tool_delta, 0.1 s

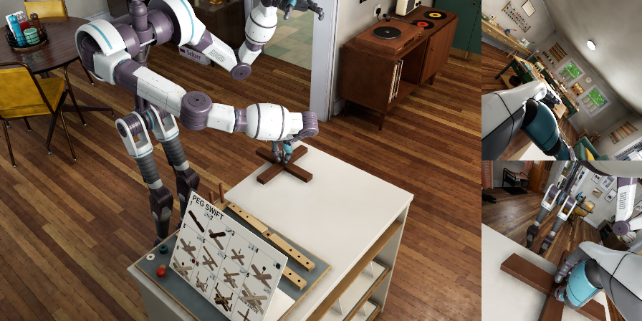R 111 1277 1553, 1 100 -1, -69 1 72, 13, tips 21 42 152, 33 69 154, 7 81 153. L 219 767 1869, 2 12 -99, -100 2 -2, 119, tips 21 14 152, 30 -130 154, 6 -130 154. Base. Camera 1329, -4 64 77, 100 6 0

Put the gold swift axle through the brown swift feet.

R500501503500500500487t502531486i498492497m500477488 L500500500 B500500500
